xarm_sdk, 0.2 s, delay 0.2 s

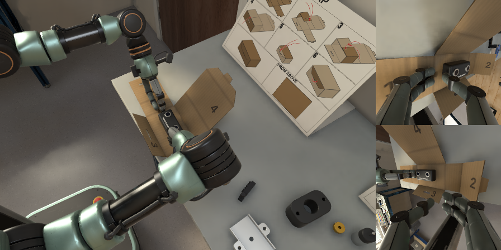R 447 -118 910, -2 55 -83, 3 -83 -56, 14, tips 0 -16 145, 12 15 147, -12 14 147. L 484 74 824, 1 -61 -79, 0 -79 61, 13, tips 0 15 145, 12 -14 147, -12 -14 146. Base. Camera 340 -396 1500, 23 47 -85, 89 -46 -1
right.set_servo_cartesian([447.0, -118.1, 910.1, -146.3, 0.1, 2.4])
right.set_gripper_position(92)
right.move_thumb(0.0, -16.1, 145.4)
right.move_index(11.5, 15.5, 146.9)
right.move_middle(-11.5, 14.0, 146.5)
left.set_servo_cartesian([484.3, 73.8, 824.2, 142.4, -0.4, 0.1])
left.set_gripper_position(84)
left.move_thumb(0.0, 15.3, 145.5)
left.move_index(11.5, -14.2, 146.7)
left.move_middle(-11.5, -14.4, 146.5)
base.move(0.0, 0.0, 0.0)

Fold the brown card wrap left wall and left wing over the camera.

right.set_servo_cartesian([448.9, -120.5, 909.0, -146.2, 0.1, 2.5])
right.set_gripper_position(107)
right.move_thumb(0.0, -19.5, 145.4)
right.move_index(11.5, 18.0, 146.8)
right.move_middle(-11.5, 18.0, 146.6)
left.set_servo_cartesian([482.4, 72.5, 815.9, 142.2, -0.1, 0.1])
left.set_gripper_position(164)
left.move_thumb(0.0, 15.2, 145.5)
left.move_index(11.5, -25.2, 148.7)
left.move_middle(-11.5, -27.4, 150.1)
base.move(0.1, -0.1, 0.0)
